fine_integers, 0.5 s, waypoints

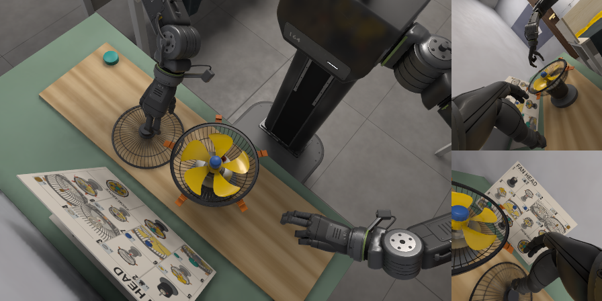R 485 -164 196, 0 1 -100, 98 18 0, 50, tips 12 8 105, 20 71 105, 5 70 105, -8 34 55, -18 33 50. L 468 236 212, 14 -36 -92, -32 86 -39, 70, tips 13 2 105, 20 -80 105, 5 -80 106, -8 -34 55, -18 -33 50. Base. Camera 721 147 947, -34 -18 -92, -66 74 10
48519,-16367,19568,-20010,-24086,-95,4995,1228,811,10472,1951,7086,10543,531,7047,10540,-817,3358,5529,-1765,3265,5034,46751,23588,21222,-5328,29564,-5981,6961,1312,191,10473,2004,-8034,10548,541,-8026,10553,-812,-3352,5533,-1779,-3323,4965,0,0,0

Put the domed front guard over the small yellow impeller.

49161,-23769,8650,-19961,-24185,4,5039,1217,773,10470,1948,7104,10543,528,7064,10542,-819,3361,5526,-1745,3265,5051,46780,23579,21199,-5327,29568,-5962,6949,1329,149,10476,2002,-8003,10546,534,-7980,10561,-812,-3351,5500,-1739,-3327,4903,7,7,-1
